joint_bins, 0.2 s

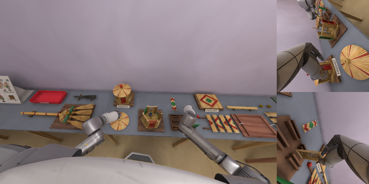R joints 6 37 -42 96 -27 -67 33, 549 -388 124, 14 -69 -71, 98 20 0, 0, tips 16 38 134, 18 59 136, 7 47 80, -11 44 71. L joints -19 38 -34 130 -3 -40 -29, 420 240 185, 61 27 -74, -40 92 0, 25, tips 14 -22 134, 16 -80 135, 7 -47 80, -11 -43 71. Torso joints 943. Base. Camera 128 11 856, 62 9 -78, 14 -99 0

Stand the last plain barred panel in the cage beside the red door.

128 128 128 128 128 128 128 0 128 128 128 128 128 128 128 128 127 128 128 128 128 128 128 128 128 128 128 61 128 128 128 128 128 128 128 128 128 128 128 128 128 128 128 128
